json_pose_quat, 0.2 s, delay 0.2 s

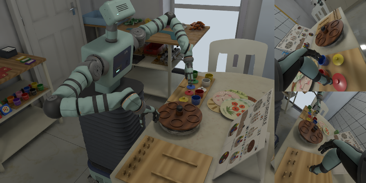R 420 -286 941, 0 0 -100, 51 86 0, 52, tips 13 7 105, 20 72 105, 5 72 105. L 427 254 874, 0 0 -100, -59 81 0, 67, tips 12 1 104, 20 -79 105, 6 -79 105. Base. Camera 819 -1021 1637, -44 72 -53, 87 48 -7
{"right": {"position": [0.420, -0.286, 0.941], "rotation": [0.001, -0.264, -0.965, 0.000], "gripper": 0.052, "thumb": [0.013, 0.007, 0.105], "index": [0.020, 0.072, 0.105], "middle": [0.005, 0.072, 0.105]}, "left": {"position": [0.427, 0.254, 0.874], "rotation": [0.001, -0.311, 0.951, -0.002], "gripper": 0.067, "thumb": [0.012, 0.001, 0.104], "index": [0.020, -0.079, 0.105], "middle": [0.006, -0.079, 0.105]}, "base": [0.000, 0.000, 0.000]}

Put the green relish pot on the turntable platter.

{"right": {"index": [0.020, 0.071, 0.105]}, "left": {"position": [0.411, 0.350, 0.863], "rotation": [-0.002, -0.243, 0.970, 0.000]}}
